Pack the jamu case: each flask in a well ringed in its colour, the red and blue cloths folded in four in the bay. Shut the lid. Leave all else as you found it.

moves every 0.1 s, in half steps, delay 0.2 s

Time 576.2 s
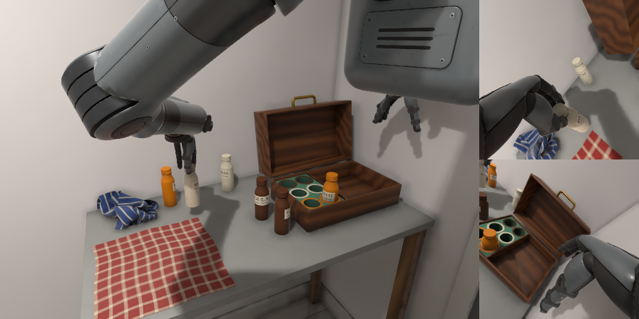C524 R611566462500600500444499583096t517487622i529606624m506607625r482607621e656529360 L463591452500600500506500400022t515472623i525434625m506434624r486442620e460519342

L599470518
L601470516e520514526
L601470512
L602468510
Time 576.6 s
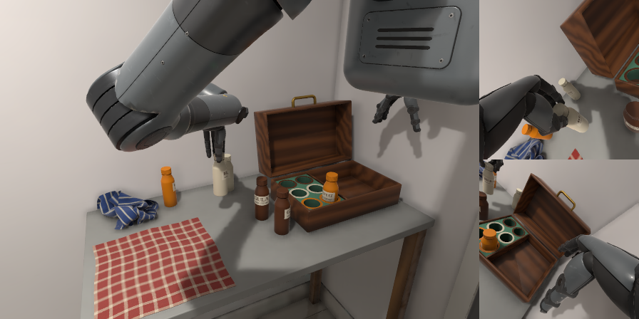C524 R610566462500600500444499583096t517487622i529606624m506607625r482607621e656529360 L482585456500600500506500400022t516473623i525434625m506435624r486442620e464523345

L600470508
L600470506
L600470502
L600470498e534510533
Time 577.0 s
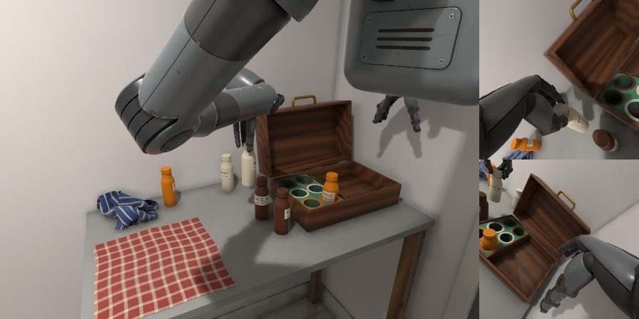C524 R611566462500600500444499583096t517487622i529606624m506607625r482607621e656530360 L504579459500600500506500400022t516473623i525434625m506435624r486442620e470526351

L600470498e535508535
L601470496500500498500e541508535
L601470496
L599472495
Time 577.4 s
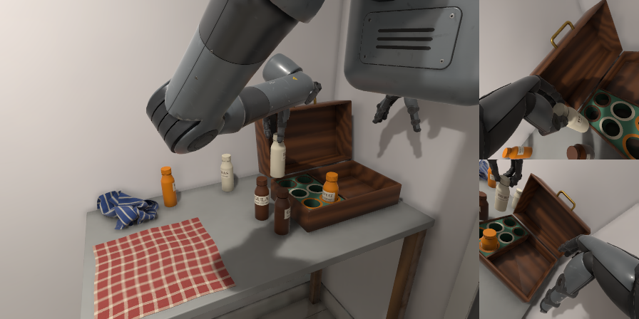C524 R611566462500600500444499583096t517487622i529606624m506607625r482607621e656530360 L529572459500600500506500400022t516473623i525434625m506435624r486442620e481530361

L597482493
L573520495
L542556497
L518562497
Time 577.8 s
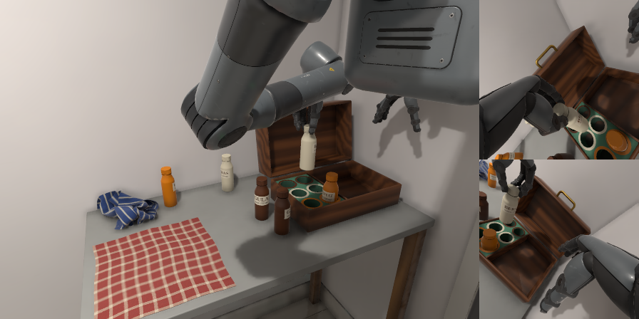C524 R611566462500600500444499583096t517487622i529606624m506607625r482607621e656529360 L550567458501600501506501400022t516473623i525434625m506435624r486442620e492532367

L504546498e504506496
L498524500
hold
hold
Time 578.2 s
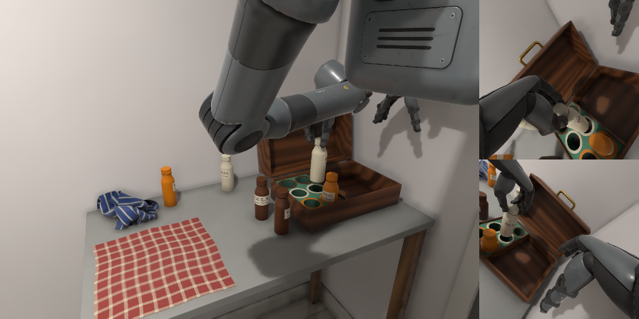C524 R611566462500600500444499583096t517487622i529606624m506607625r482607621e656530360 L554579458500600500506500400022t516473623i525434625m506435624r486442620e494533366

hold
L498510500
L496522500502500498500
L496526500502500496500
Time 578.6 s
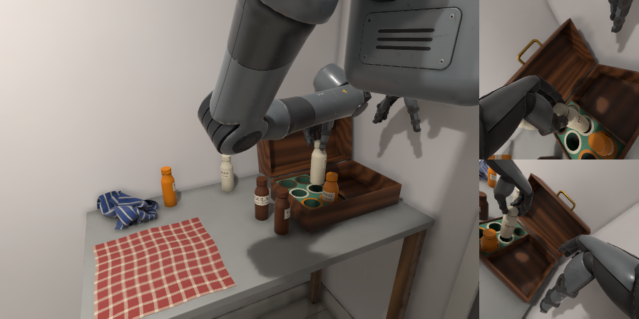C524 R611566462500600500444499583096t517487622i529606624m506607625r482607621e656530360 L554580458501600500506500400022t516473623i525434625m506435624r486442620e494533366

L498524500
L500522500
L500524500
L502532500
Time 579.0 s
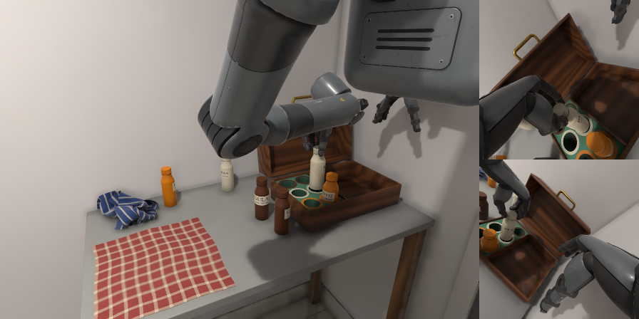C524 R611566462500600501444499583096t517487622i529606624m506607625r482607621e656530360 L553585458502600501506501400022t516473623i525434625m506435624r486442620e495535364

L500544500
L500544498
L500538498
L500528500
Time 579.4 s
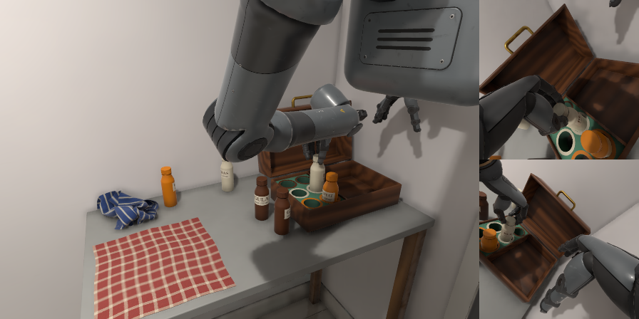C524 R611566462500600500444499583096t517487622i529606624m506607625r482607621e656530360 L554592458502600501506501400022t516473623i525434625m506435624r486442620e496536364

L500518500t507467487i498524491
L500508500
hold
hold
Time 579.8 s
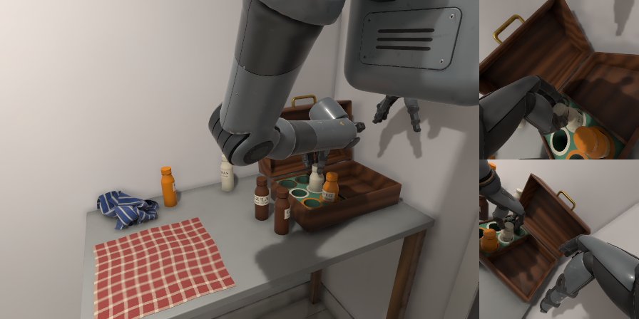C524 R611566462500600500444499583096t517487622i529606624m506607625r482607621e656530360 L554599458502600501506501400022t517473623i525434625m506435624r486442620e499537363

Lt504474491i498518494m500508497
Lt501491498i499506498m500503499
Lt500501500i500499500m500499500r500499500
L500494498t500501500i500499500m500499500r500498500e494494504
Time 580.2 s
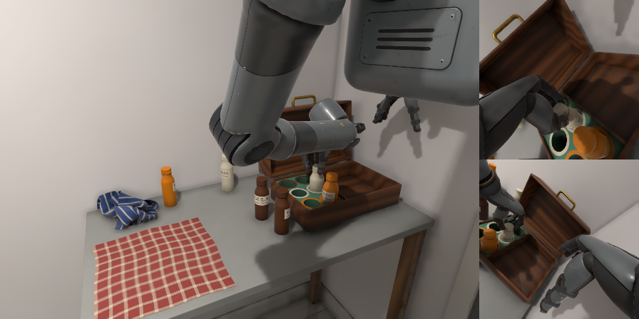C524 R611566462500600501444499583096t517487622i529606624m506607625r482607621e656530360 L554599458502600501506501400023t517473623i525434625m506435624r486442620e498537363

L498480498t500501500i500499500m500498500r500497500
L494468500t500501500i500498500m500498500r500497500
L469468492t500504500i501495500m500494500r499493500
L437476481500500502500t500509500i501490499m500489500r499486500
